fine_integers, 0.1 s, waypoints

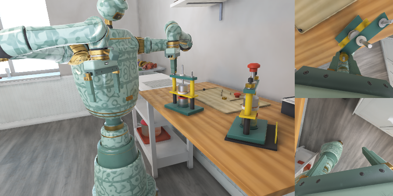R 327 -335 1080, 1 0 -100, 0 -100 0, 110. L 363 144 1087, 0 0 -100, 18 -98 0, 27. Base. Camera 811 -784 1241, -54 79 -28, 83 55 -7
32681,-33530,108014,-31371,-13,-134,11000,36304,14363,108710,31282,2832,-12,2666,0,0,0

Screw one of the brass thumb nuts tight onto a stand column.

32623,-33484,108043,-31417,-3,12,11000,36261,14428,108677,30618,-6891,30,1680,-2,-4,4
